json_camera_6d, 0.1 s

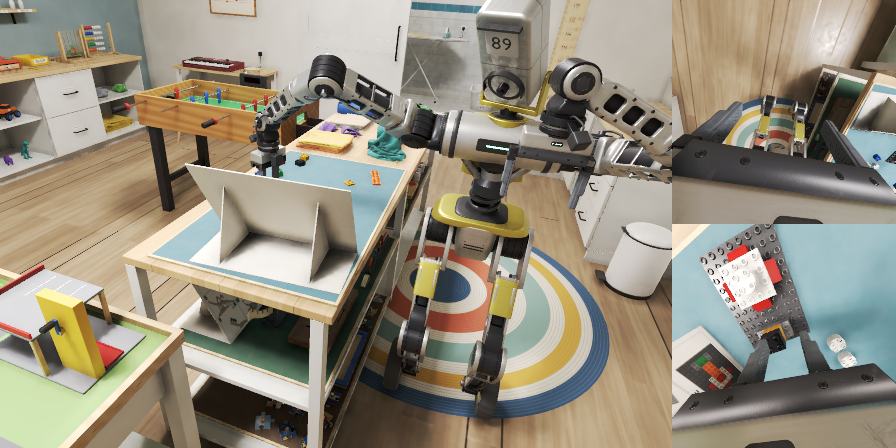R -214 -125 1332, -6 87 50, 58 -38 72, 43. L 379 -54 778, -5 87 50, -94 -21 27, 110. Base. Camera 667, 5 -87 -50
{"right": {"position": [-0.214, -0.125, 1.332], "rotation": [-0.815, -0.330, 0.477, 0.577, -0.377, 0.725], "gripper": 0.043}, "left": {"position": [0.379, -0.054, 0.778], "rotation": [-0.340, 0.454, -0.823, -0.939, -0.209, 0.273], "gripper": 0.110}, "base": [0.000, 0.000, 0.000]}

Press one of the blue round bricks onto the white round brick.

{"right": {"position": [-0.152, -0.108, 1.327], "rotation": [-0.856, -0.291, 0.427, 0.515, -0.405, 0.755], "gripper": 0.043}, "left": {"position": [0.379, -0.055, 0.778], "rotation": [-0.341, 0.453, -0.824, -0.939, -0.209, 0.273], "gripper": 0.110}, "base": [0.000, 0.000, 0.000]}
